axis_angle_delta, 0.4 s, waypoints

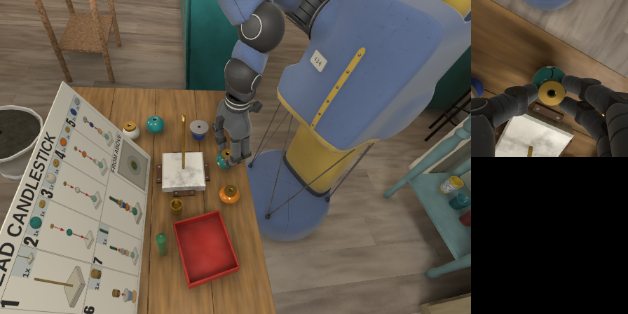R 541 40 63, 0 0 -100, 0 100 0, 27, tips 0 -25 176, 15 25 178, -15 24 178. Camera 862 399 663, -44 -44 -79, -82 54 16

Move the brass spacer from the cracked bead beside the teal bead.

position: 0.0 0.0 0.0; gripper: 1.0; thumb: 0.0 0.6 -0.2; index: 0.0 -0.4 -0.1; middle: 0.0 -0.3 -0.1
